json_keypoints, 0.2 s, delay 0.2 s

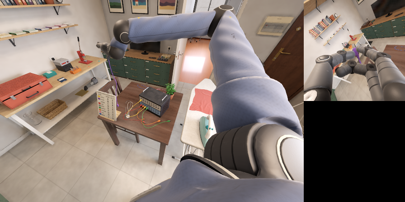R 925 -202 1483, 97 -2 -25, -18 -74 -64, 0, tips 0 -10 166, 15 14 176, -15 -25 119. Base. Camera 127 -51 1731, 61 -39 -69, -54 -84 0
{"arm": {"points": [808.6, -200.0, 1513.7, 926.4, -195.0, 1489.6, 922.8, -209.9, 1476.8], "thumb": [0.0, -9.8, 166.2], "index": [15.2, 13.9, 176.5], "middle": [-15.2, -25.3, 118.9]}, "base": [0.0, 0.0, 0.000]}

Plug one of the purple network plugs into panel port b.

{"arm": {"points": [804.9, -190.4, 1515.7, 922.8, -185.9, 1491.4, 919.0, -200.8, 1478.6], "thumb": [0.0, 1.9, 159.1], "index": [15.2, -1.7, 169.4], "middle": [-15.2, -25.3, 118.8]}}
